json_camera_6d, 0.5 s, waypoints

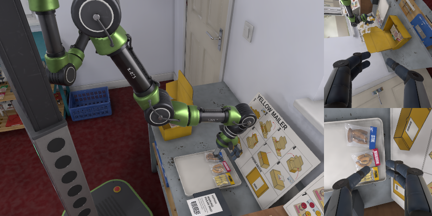R 285 214 1141, 18 74 64, 96 -26 4, 35, tips 0 -26 146, 12 25 147, -12 25 146. L -196 -265 1364, 81 58 -9, -27 49 83, 34, tips 0 26 145, 12 -25 147, -12 -25 147. Base. Camera 977, -3 -77 -63
{"right": {"position": [0.285, 0.214, 1.141], "rotation": [-0.201, -0.613, 0.764, 0.963, -0.265, 0.041], "gripper": 0.035, "thumb": [0.000, -0.026, 0.146], "index": [0.012, 0.025, 0.147], "middle": [-0.012, 0.025, 0.146]}, "left": {"position": [-0.196, -0.265, 1.364], "rotation": [-0.525, 0.648, -0.552, -0.265, 0.492, 0.829], "gripper": 0.034, "thumb": [0.000, 0.026, 0.145], "index": [0.012, -0.025, 0.147], "middle": [-0.012, -0.025, 0.147]}, "base": [0.000, 0.000, 0.000]}

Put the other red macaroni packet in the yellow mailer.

{"right": {"position": [0.256, 0.258, 1.169], "rotation": [-0.268, -0.605, 0.750, 0.963, -0.173, 0.205], "gripper": 0.069, "thumb": [0.000, -0.043, 0.146], "index": [0.012, 0.043, 0.147], "middle": [-0.012, 0.042, 0.146]}, "left": {"position": [-0.196, -0.265, 1.364], "rotation": [-0.525, 0.648, -0.552, -0.265, 0.492, 0.829], "gripper": 0.034, "thumb": [0.000, 0.026, 0.145], "index": [0.012, -0.024, 0.147], "middle": [-0.012, -0.025, 0.146]}, "base": [0.000, 0.000, 0.000]}
